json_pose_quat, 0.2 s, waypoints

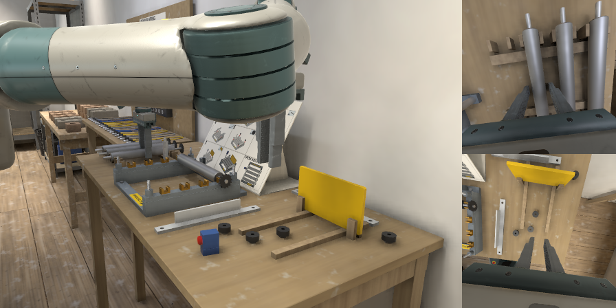R 490 -446 194, 0 0 -100, -18 -98 0, 26. L 663 358 27, 1 0 -100, 18 98 0, 51. Base. Camera -27 -907 375, 65 72 -24, 74 -67 1
{"right": {"position": [0.490, -0.446, 0.194], "rotation": [0.002, -0.996, 0.091, 0.000], "gripper": 0.026}, "left": {"position": [0.663, 0.358, 0.027], "rotation": [0.003, 0.089, 0.996, 0.001], "gripper": 0.051}, "base": [0.000, 0.000, 0.000]}

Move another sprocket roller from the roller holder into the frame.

{"left": {"position": [0.663, 0.358, 0.026], "rotation": [-0.002, 0.089, 0.996, 0.000], "gripper": 0.021}}
